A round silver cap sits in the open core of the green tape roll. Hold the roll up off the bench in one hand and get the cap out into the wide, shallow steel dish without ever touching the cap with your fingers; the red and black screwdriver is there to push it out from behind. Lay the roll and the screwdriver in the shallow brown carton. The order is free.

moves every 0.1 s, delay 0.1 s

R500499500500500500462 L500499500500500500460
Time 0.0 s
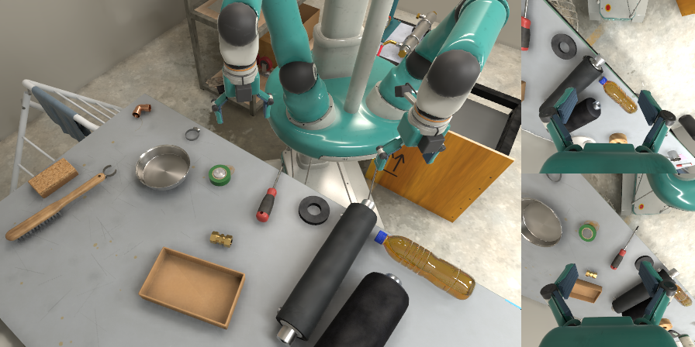C555 R497644392500600500599500516096e508583463 L582645359500600500599500516096e620595420

R502504497500502500500 L499500500499501502460
R505512492499505500500 L497501499499503506460
R509523486499508500500 L496502498498506511462
R512531481499511500500 L494503497497508514500
R514536478498513500500 L493503496496509516500
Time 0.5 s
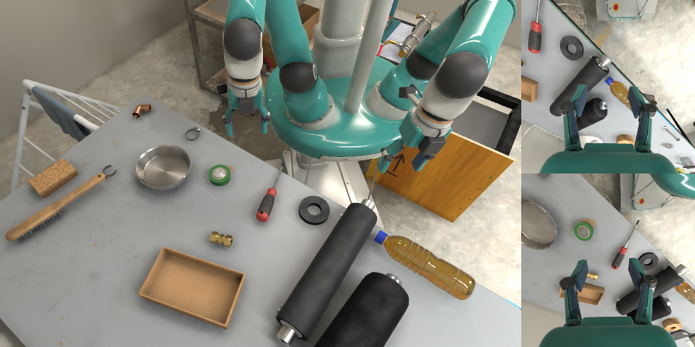C555 R500652387500600499600500507060e508583460 L581646358489599498599511510060e623594421

R515538476498514500500 L493504496496510517500
R515539476498514500500 L493504497497510517500
R515539475498515500500 L493504497497509517500
R515538476497514500500 L492503496496509517500
R514536478497513500500 L493503496496509517500
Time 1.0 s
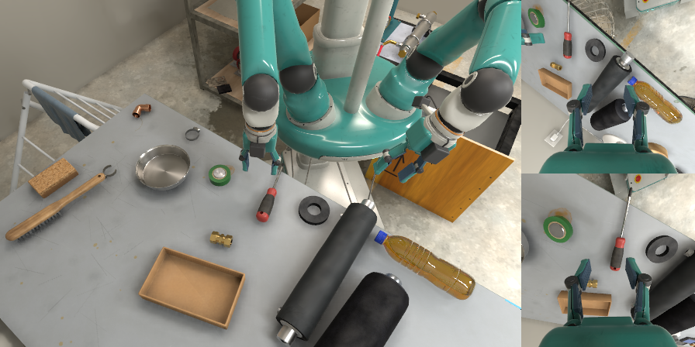C555 R508673374499600497598500481058e506584444 L577649356459591497591541491053e632592423

R512529482498511500500 L493503497496510517500
R508520487498508500500 L493503497497510517500
R504511492498504500500 L493503497497510517500
R502503498499502500500 L493503497496509517500
L493504497496509517500
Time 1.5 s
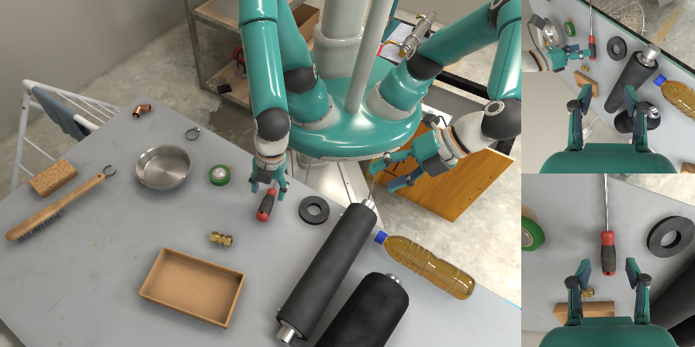C555 R512685367498600495594500467058e506587430 L573651354433574501571565473054e638595420

L493504498497510517500
R499499500 L493503497497510517500
L494503497496510517500
R500499500 L494503497496509518500
L493503498496509518500
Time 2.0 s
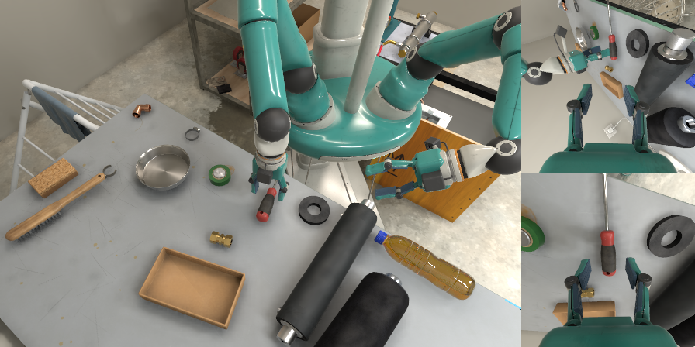C555 R512685367498600494594500467058e506587430 L570653353414550511542581458053e641601412

L493503498497510517500
L494503497497510517500
L494503497496509517500
L494503498496509516500
L495502499497507513500
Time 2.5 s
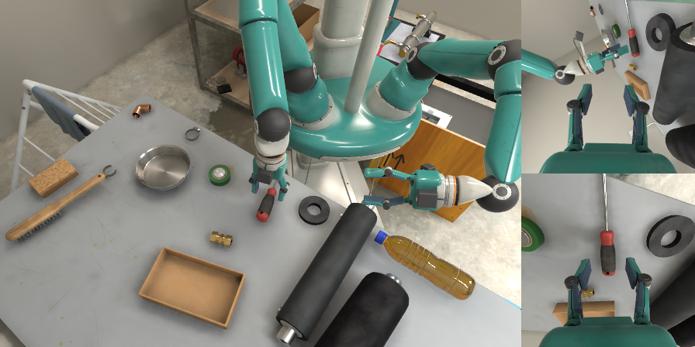C555 R513685367498600494594500467058e506587430 L566656351406523524507585448053e640613402

L497502499498505510500
L498500500499503506500
L499499501500502503500
hold
hold
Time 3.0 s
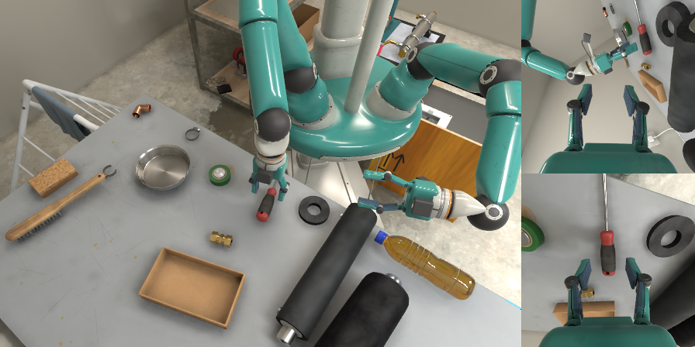C555 R512685367498600494594500467058e506587430 L565657351406511531492584447054e638621396

hold
hold
hold
R500498501 L500498501
hold
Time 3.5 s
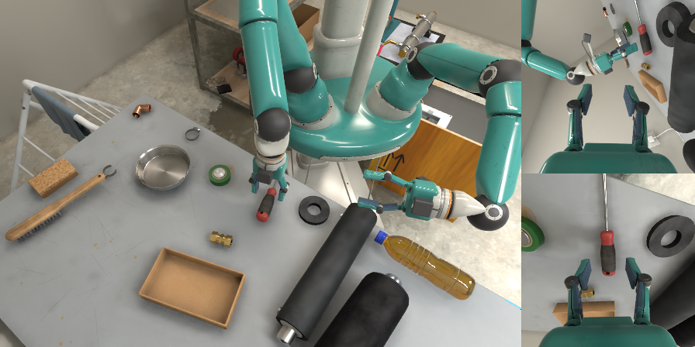C555 R512685367498600494594500467058e506587430 L565657351406511531492584447054e638621396

R500498501 L499498501
hold
L500498500
R500500501
R500508501
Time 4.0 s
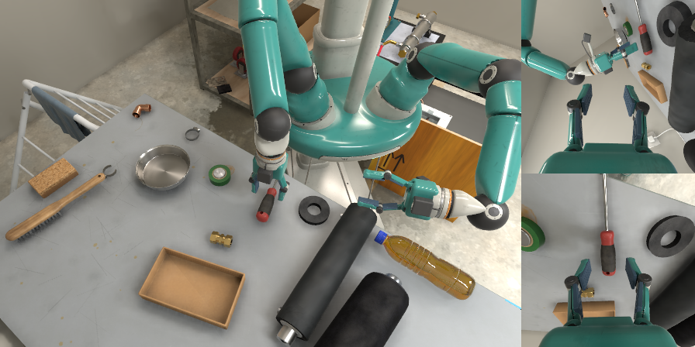C555 R513685367498600494594500467058e506587430 L565656351406511531492584447054e638621396

R499516501500499500500
R499520501
R500519501
R500518501
R500515501
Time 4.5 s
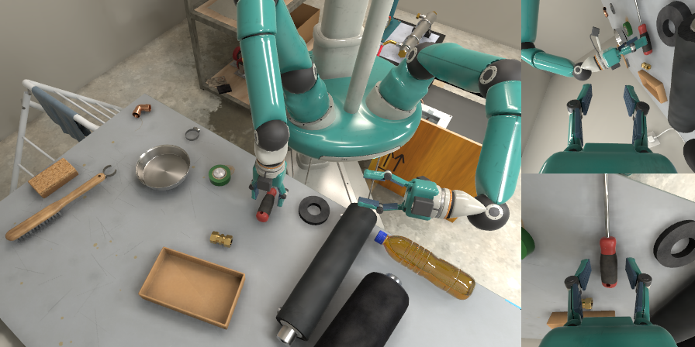C555 R512694367498600495595500468058e505589426 L565656351406511531492584447053e638621396

R500507500
R500501501
R500499501500499500460
R500499501500499500460
R500499500500500500460
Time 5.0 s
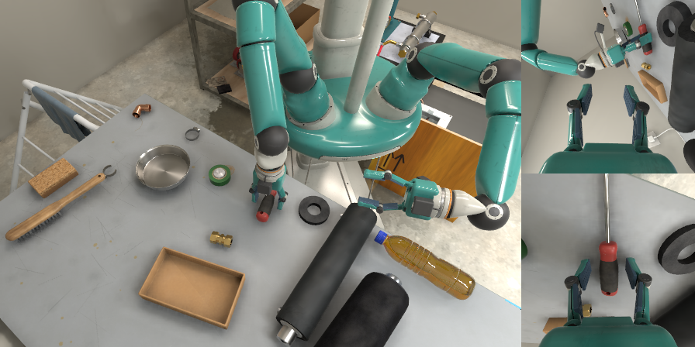C555 R512697368498600495595500468058e504590423 L565656351406511531492584447053e638621396

R500498500500500500460
R500498500500500500460
R500499501500500500467
R500499501
hold
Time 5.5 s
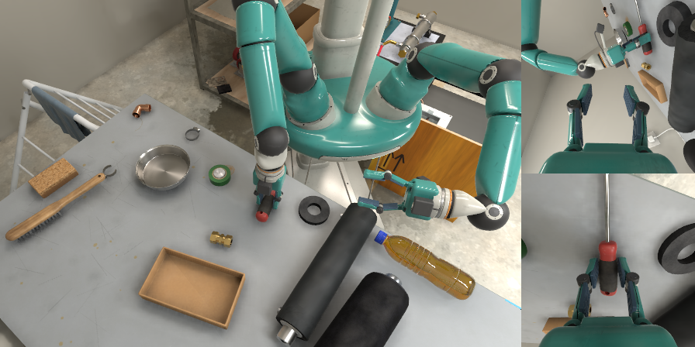C555 R512697367498600495595500468032e504590423 L565656351406511531492584447053e638621396

hold
R500486500
R500474500
R502466500499496501500
R505466499499492502500
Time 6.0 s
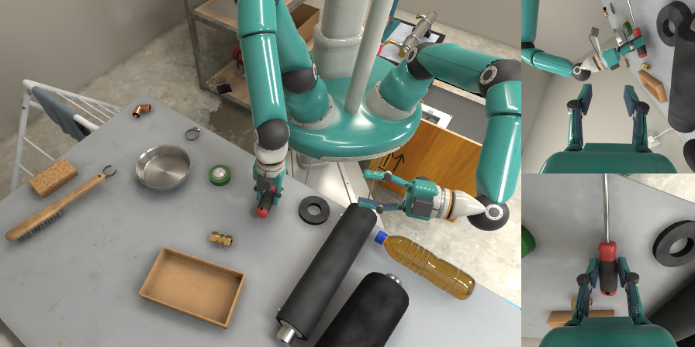C555 R513690367498600494595500469032e505589426 L565656351406511531492584447054e638621396

R508474498498487503500
R510483497498483503500
R511487498498481503500
R511487497497481503500
R512487497497481503500
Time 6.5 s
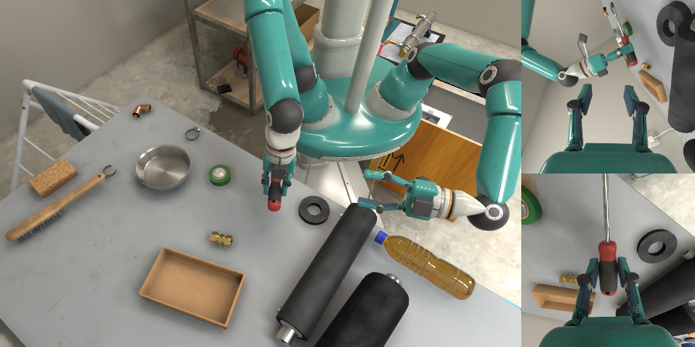C555 R517680366495599490600505496032e507586433 L565656350406511531492584447053e638621396

R512488497498481504500
R511487497498481504500
R512487497497481503500
R512487497497481503500
R511488497497481503500
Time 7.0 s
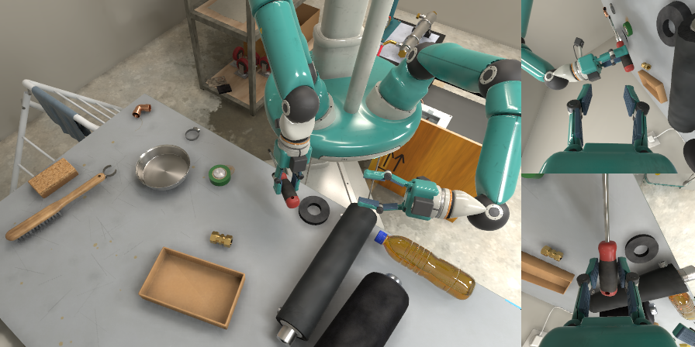C555 R524673364493598482594512531032e508585436 L565656351406511531492584447053e638621396

R511487497497481503500
R512487497497481504500
R512487497498481504500
R512488497498481503500
R511488497497481503500
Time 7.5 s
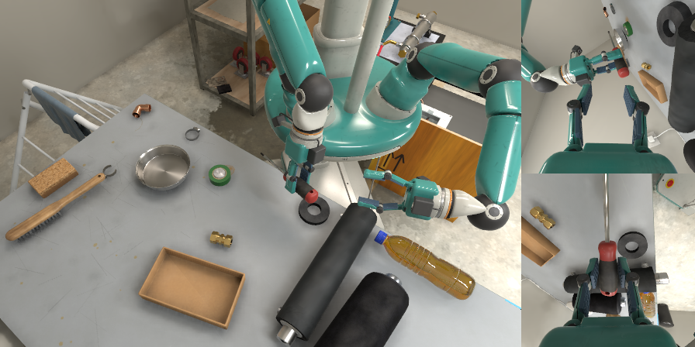C555 R530667362494597476577520561032e509584438 L565656351406511531492584447053e638621396

R511487498497482503500
R512487498497482504500
R512487497497481504500
R512487497497481503500
R510488497498483503500
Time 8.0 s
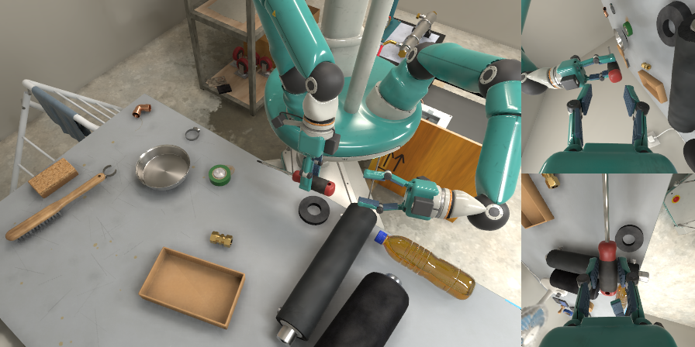C555 R536661360497595469550528582032e509584440 L565656351406511531492584447053e638621396

R508491498498487502500
R506493499499491502500
R503495500499495501500
hold
hold
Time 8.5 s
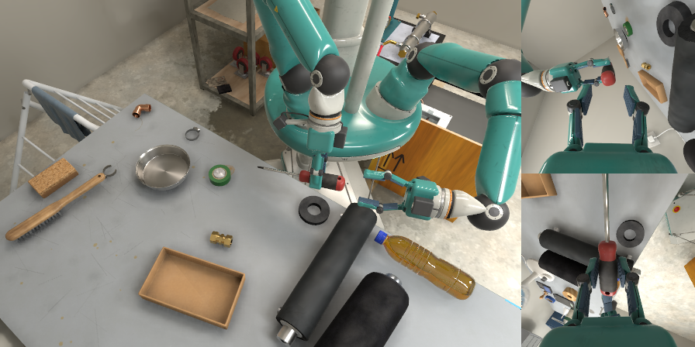C555 R539658359500594466533532589032e509583441 L565656351406511531492584447053e638621396

L492500503
L483501506
L478501507
L479502507
L479502507500501500500
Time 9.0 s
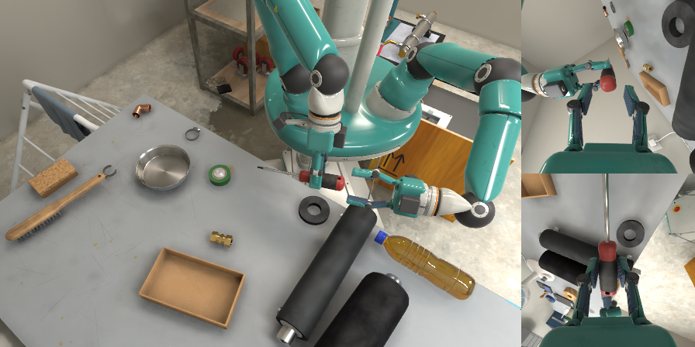C555 R539658359500594466533532589032e509583441 L558657353406511531492584447054e635620396

L479502507
L480501506
L484501506
L491500504
hold
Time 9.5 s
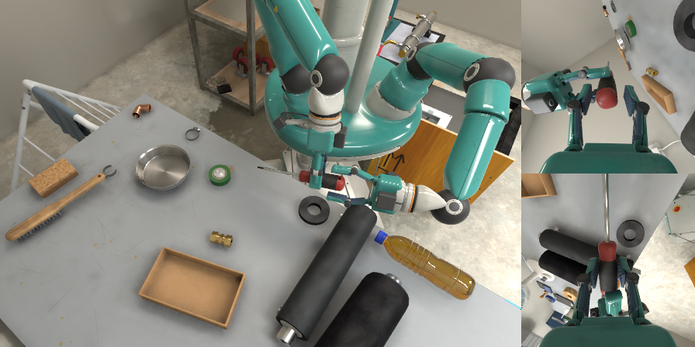C555 R539658359500594466533532589032e509583441 L548659356406511532492584447054e629620396

hold
L501499500500500500460
L500499500500500500460
L500498500500500500460
L500498501
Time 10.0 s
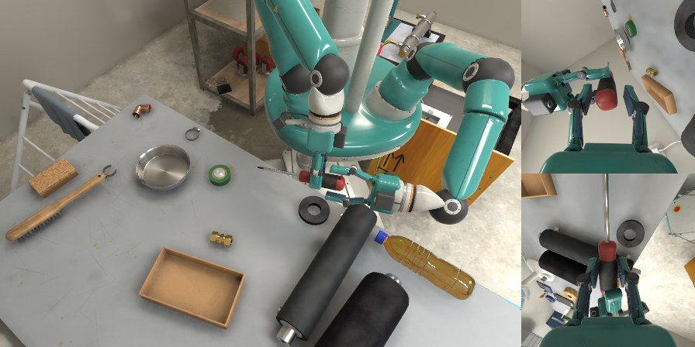C555 R539658359500594466533532589032e509583441 L548659356406511532492584447049e628620396

L500499501500500500460
L500500501500500499468
hold
hold
hold
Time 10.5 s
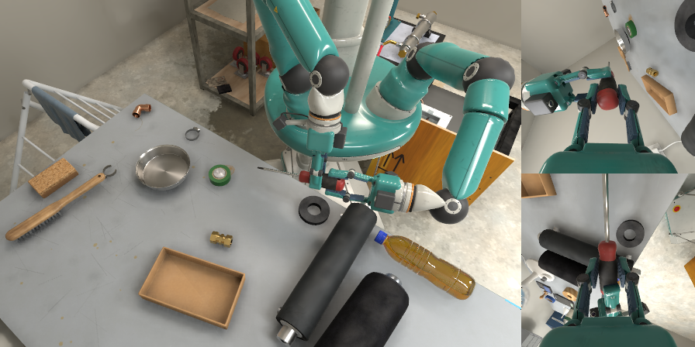C555 R539658359500594466533532589032e509583441 L548658356406511532492584447031e629620397

hold
R500498500500500500522
hold
hold
hold
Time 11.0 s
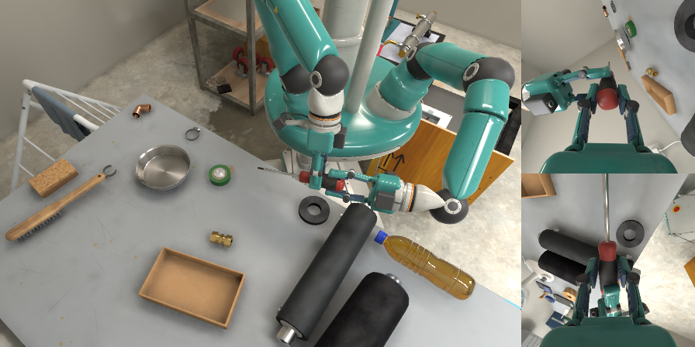C555 R539658359500594466533532589038e509583441 L548659356406511532492584447031e629620397

hold
hold
R500493503 L500498500
R500482507
R496474512500501500482
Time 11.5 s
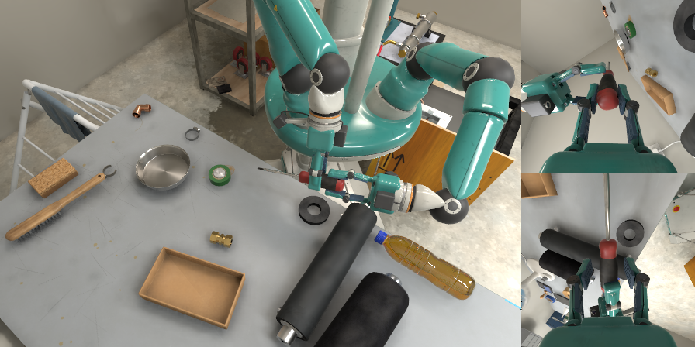C555 R539656360500594466533532589054e509583442 L548659356406512532492584447031e628620397

R488473515501504499500
R475482516503508498500
R460498515504512497500
R451510514505515496500
R449514513505516496500
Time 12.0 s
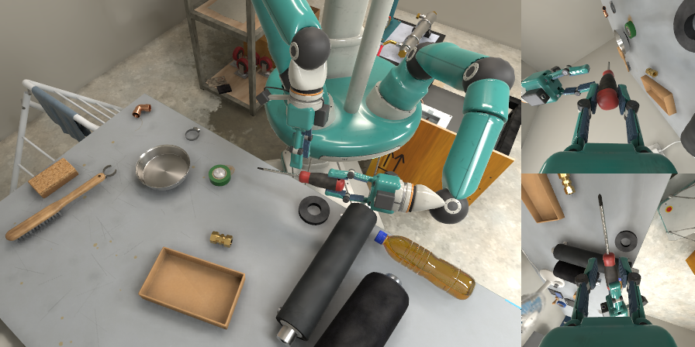C555 R526649367499595470546527585036e505584452 L548659356406512532492584447031e628620397

R448515513505517496500
R448515514505517496500
R448515514505517496500
R448514513505517496500
R448515513505516497500
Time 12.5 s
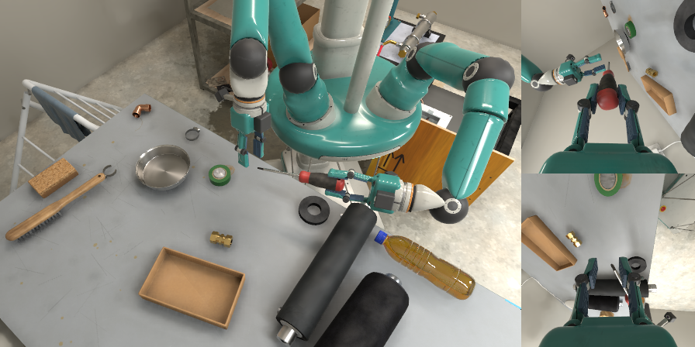C555 R499657374500598479572514568036e507583456 L548659356406512532492584447031e628620397

R448515513505516497500
R448515513505517496500
R448515513505517496500
R448516513505517497500
R448516513505517497500
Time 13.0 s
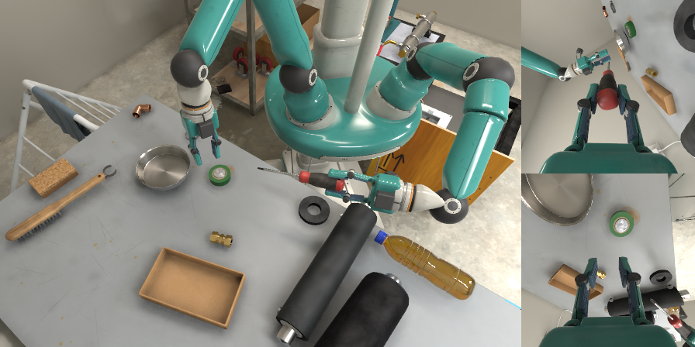C555 R472666381504599487589503545036e506584448 L548659356406512532492584447031e628620397

R448515514505516496500
R447515513505516496500
R448516513505517497500
R448516513505517497500
R449515513505516496500
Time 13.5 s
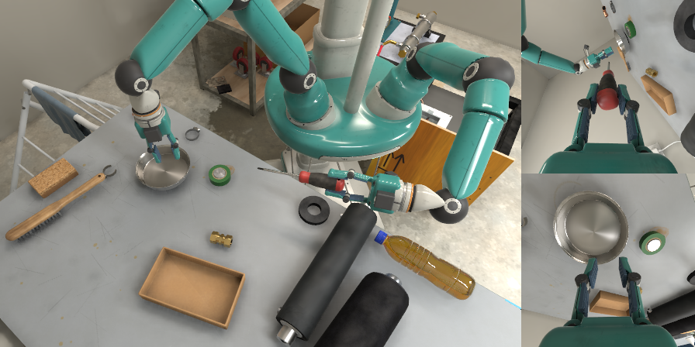C555 R445674388508599494599493516036e493591437 L548659356406512532492584447031e628620397

R451515513505516496500
R458513511504514497500
R469509508503510498500
R481505505502506499500
R492502502
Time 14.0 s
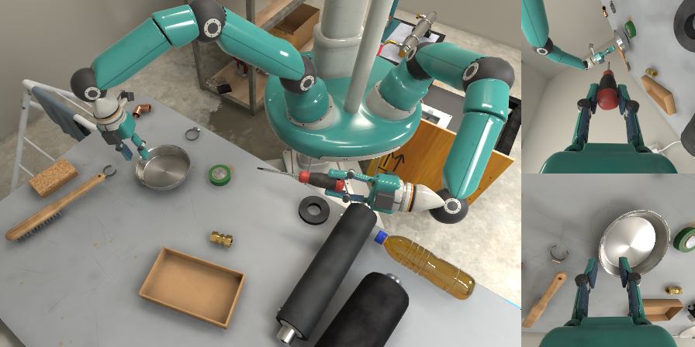C555 R423681394514599498599486491036e477606430 L548659356406512532492584447031e628620397

hold
hold
hold
hold
R500507501
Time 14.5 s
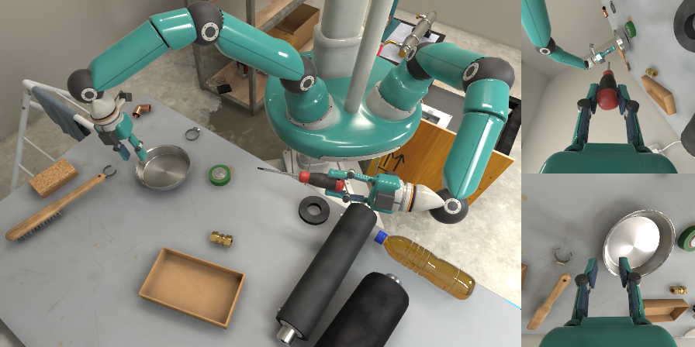C555 R422681394514599499598486490036e475608429 L548659356406512532492584447031e628620397

R500515501
R500520501
R500520500
R501518500
R501515501
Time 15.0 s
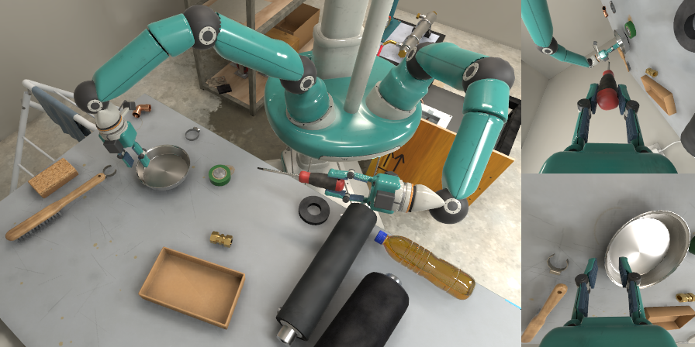C555 R422690394514599499598486490036e474610429 L548659356406512532492584447031e628620397

R500508501
hold
hold
R500498501500500500464
hold
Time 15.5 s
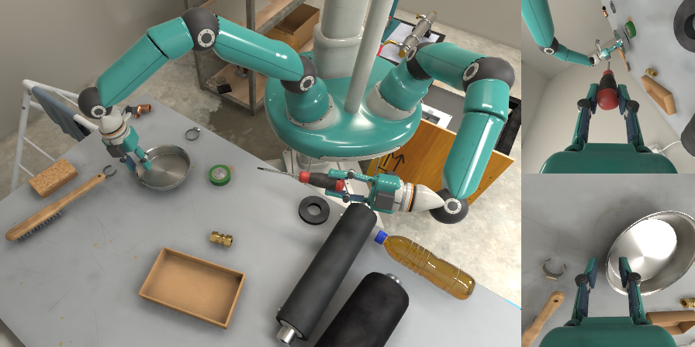C555 R422693394514599499598486490036e473611428 L548659356406512532492584447031e628620397

hold
R500499500
hold
hold
hold
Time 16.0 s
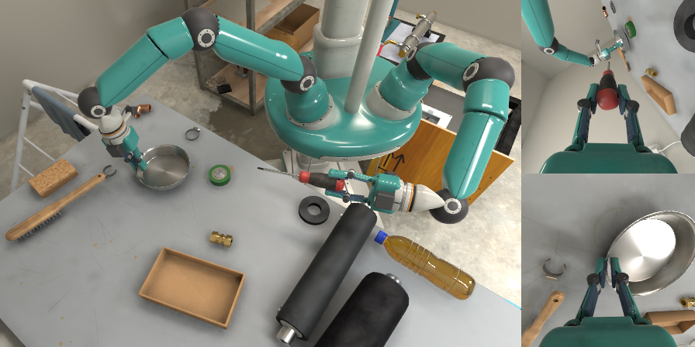C555 R422693394515599499598485490008e473611428 L548659356406512532492584447031e628620397

hold
hold
hold
R499488501
R501476500
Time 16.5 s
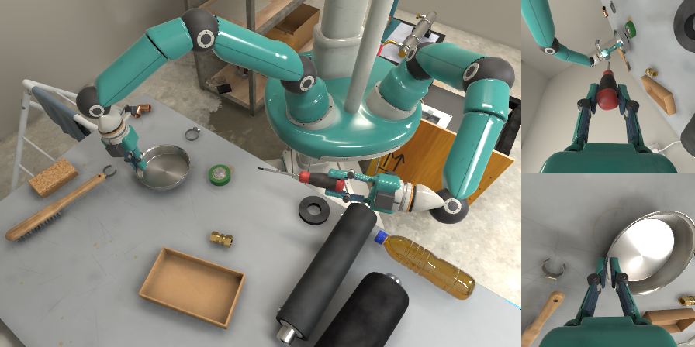C555 R423693394516599498598484490007e473612428 L548659356406512532492584447031e628620397

R508470496
R519472490
R533480482
R543491477
R549497474
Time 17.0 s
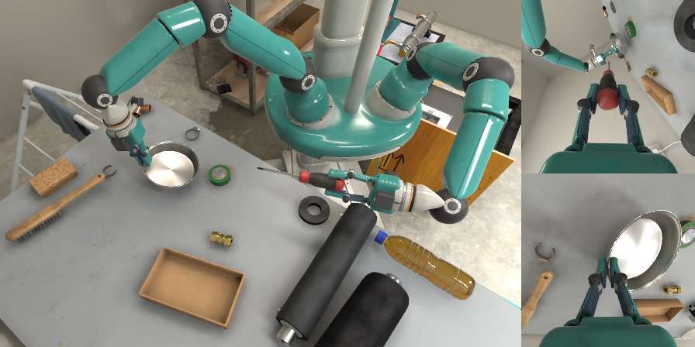C555 R433681388513599499599487490005e480604429 L548659356406512532492584447031e628620397

R549498473
R549498474
R549499474
R549499474
R549499474
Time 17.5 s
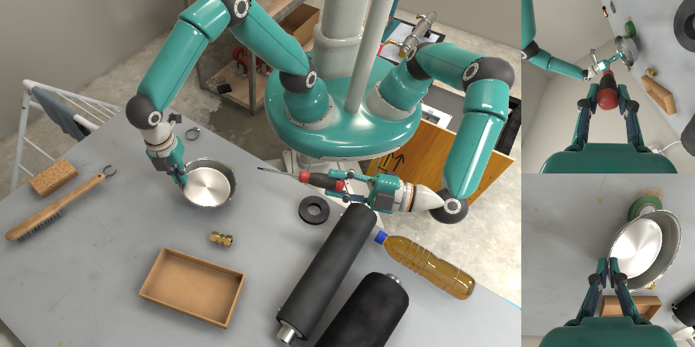C555 R459682374513599499599487490005e490596428 L548659356406512532492584447031e628620397

R549499474
R549499474
R547498474
R544499476
R534505482
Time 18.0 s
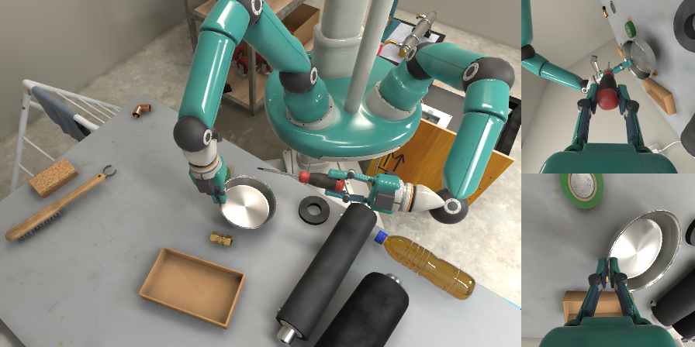C555 R484682360513599499599487490005e496594423 L548659356406512532492584447031e628620397

R523510488
R511515494
R504517498
R501517501
R500517501500500500518
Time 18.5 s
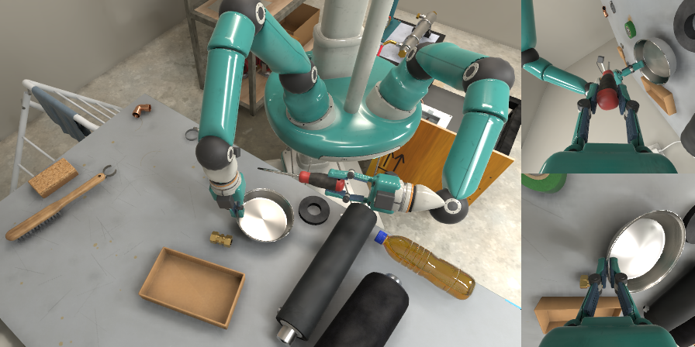C555 R493689355514599498598486490005e498596417 L548659356406512532492584447031e628620397

R501513501
hold
hold
R500498501
hold
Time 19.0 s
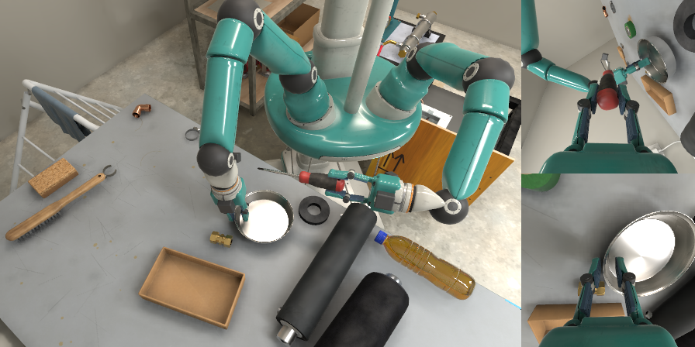C555 R493693355514599499598486490024e497598416 L548659356406512532492584447031e628620396

hold
hold
hold
R500488501
R499477501500500500540
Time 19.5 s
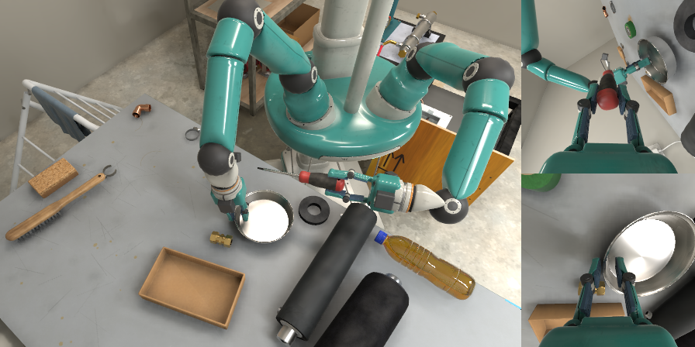C555 R493693355514599499599486490024e497597416 L548659356406512532492584447031e628620397

R497470505499501501540
R495471512499504502540
R489482525497508504540
R484494537496512505540
R480502544495514506530
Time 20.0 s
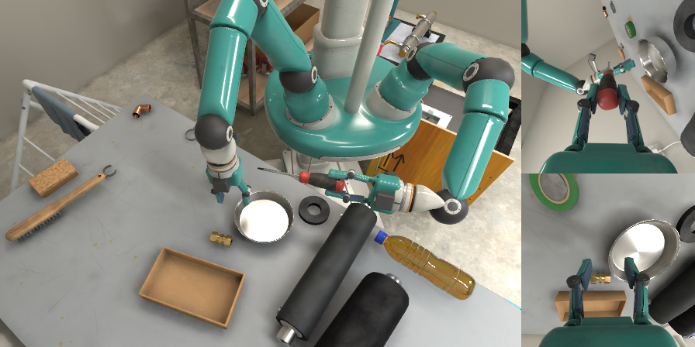C555 R490682362509599494598490482061e499591426 L548659356406511532492584447031e628620397

R480504546495514507500
R481505544496514507500
R482505540496513507500
R486504531497510505500
R491502522498507503500
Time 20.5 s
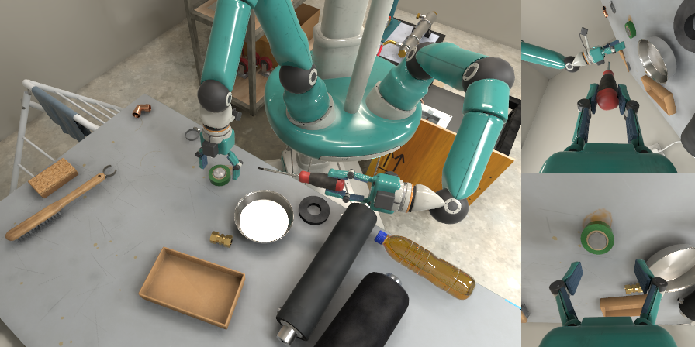C555 R480685385495599485591498459084e504585445 L548659356406512532492584447031e628620396

R495500511
R498499504501501501500
hold
hold
R500507500
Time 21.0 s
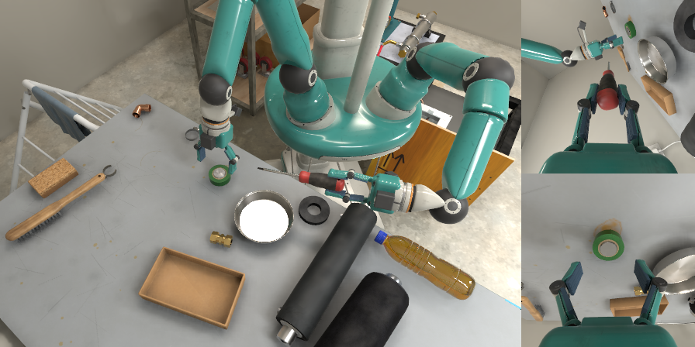C555 R478685389492599485589500455084e507583449 L548659356406512532492584447031e628620397

R500516501
R499520502
R499520502
R500518501
R499515501
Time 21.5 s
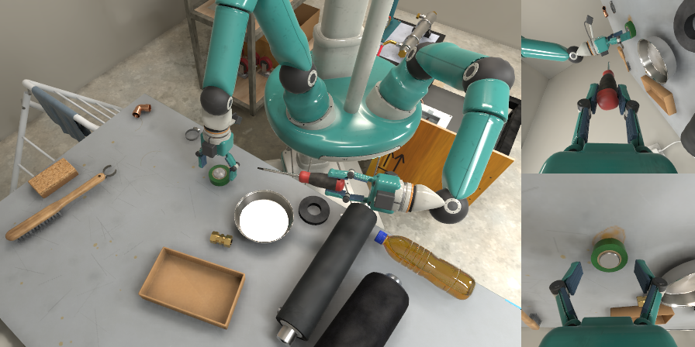C555 R478694389492599485589500455084e503585445 L548659356406512532492584447031e628620397

R499508501
R500502501
hold
R500498500499500500460
R500499500499500500460
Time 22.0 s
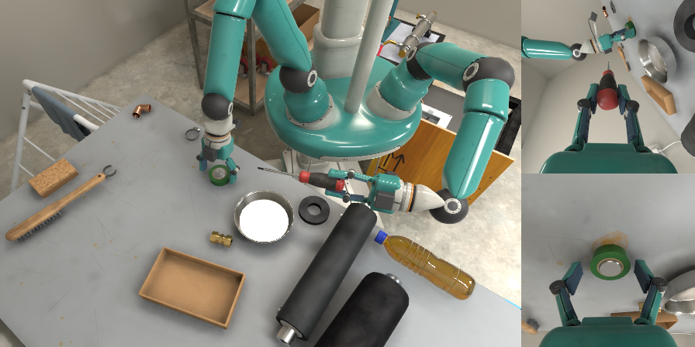C555 R478698389492599485589500455084e501586442 L548659356406512532492584447031e628620397

R500499501500500500460
R500499501500500500460
R500498500500500500460
R500499501500500500490
R500499500500500500490
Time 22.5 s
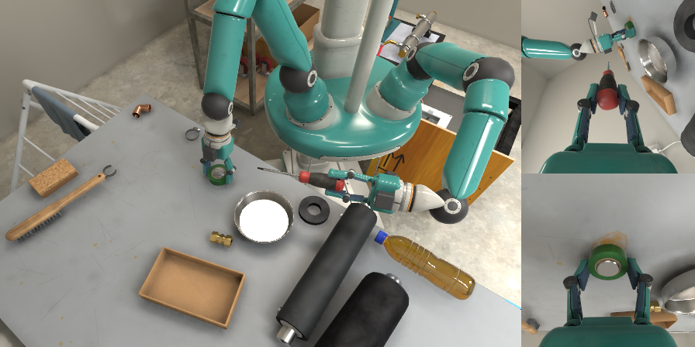C555 R478698389492598484589500455060e501586442 L548659356406512532492584447031e628620397

R500499501500500500490
hold
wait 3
R500487500 L505498497503498499500
R500475500 L511498494507495497500
R502467498501501497500 L518498491511493495500
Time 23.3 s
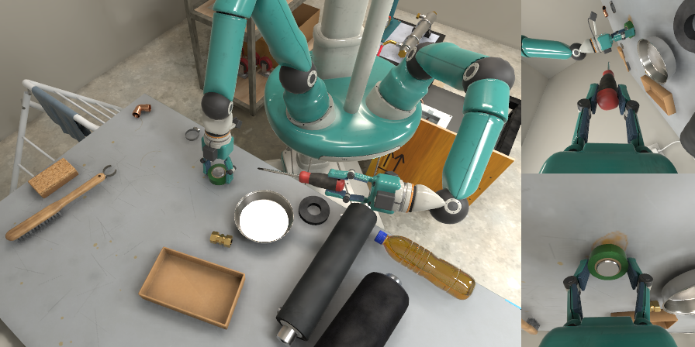C555 R477696389492598485589500455060e502586443 L549659355406512532493585448031e629620397

R505467496503503494500 L521498489513492494500
R508475492506505490500 L522499487514491493500
R511484490508507486500 L523499486515490492500
R512489489508508485500 L523498487515491493500
R512489489508508485500 L521499488514492494500
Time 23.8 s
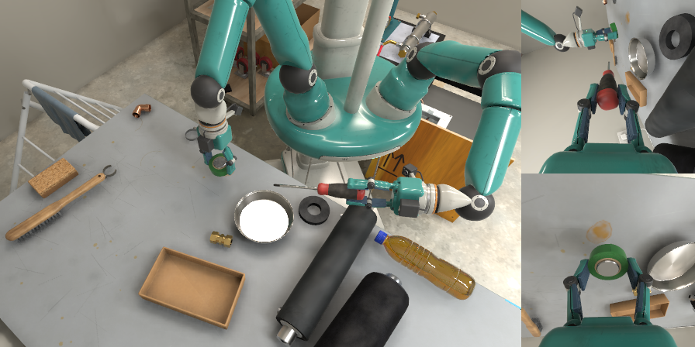C555 R481682386505600492585492448060e504585445 L560658349403517520511595470031e637617399

R513490489508508484500 L517499491511493495500
R513490489508508484500 L511498494507495496500
R512491489508508485500 L505498497
R512491489508508485500
R512492489508508484500
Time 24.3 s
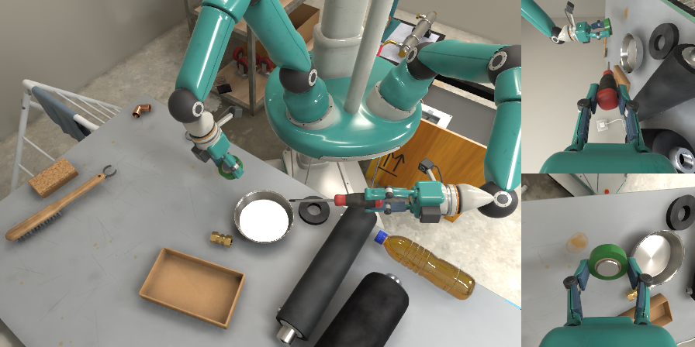C555 R487678380532595504572478434060e498589435 L567658344403523513521597488031e641615400

R512493489508508484500 L500499501
R512493489508508485500
R513493489508508485500
R512493489508508485500 L500498501501500500500
R512494489508508485500
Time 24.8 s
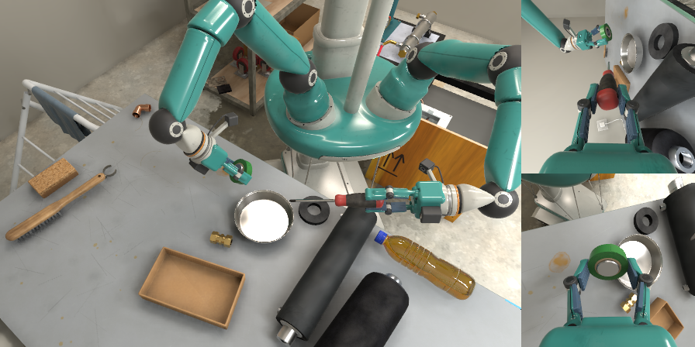C555 R494674374558581511554472421060e492596424 L567659344403522513521597488031e641615400

R512494489508508484500
R512495489508508484500
R512495488507508485500
R512495488508508485500
R512495489508509485500
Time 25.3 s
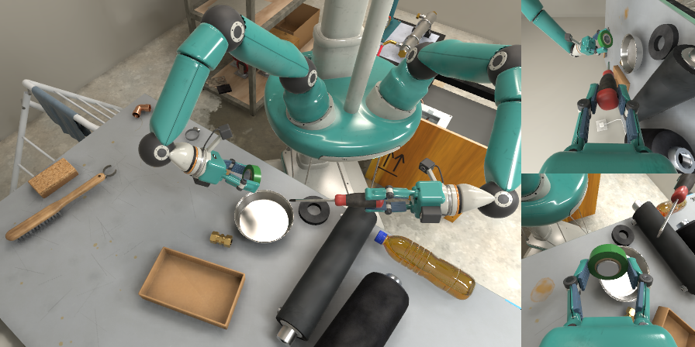C555 R500672367580559511534472410060e487604416 L567658344403523513521597489031e641615400

R512497489508509485500
R512497488508508484500
R511497488508508484500
R511498488508508485500 L500499500
R511499489508508485500
